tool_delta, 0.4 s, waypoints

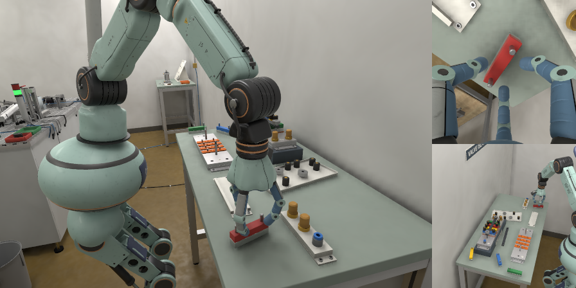R 59 337 441, 0 100 0, 51 0 -86, 50, tips 0 -33 146, 28 16 146, -28 16 146. Base. Camera 390, -2 35 94, 100 4 0

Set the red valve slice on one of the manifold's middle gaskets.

R501500522500500500501t500500500i500500500m500500500 B500500500
